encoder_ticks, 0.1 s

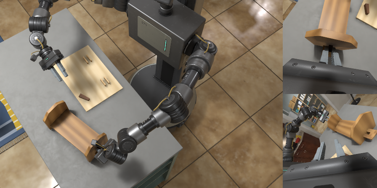R joints 103 56 -99 99 -22 35 -58, 591 -190 234, 20 91 -37, 71 -40 -58, 30. L joints 107 16 -136 53 -24 56 -108, 712 154 91, 2 -55 -83, -100 -3 -1, 11. Torso joints 598. Base. Camera 918 568 1544, -34 -28 -90, -65 76 1
3219,2688,924,3177,1794,2448,1393,30,3266,2228,504,2656,1775,2688,816,11,598,0,0,2048

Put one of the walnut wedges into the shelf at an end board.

3219,2688,924,3176,1794,2448,1393,30,3259,2228,505,2655,1778,2683,815,0,598,0,0,2048
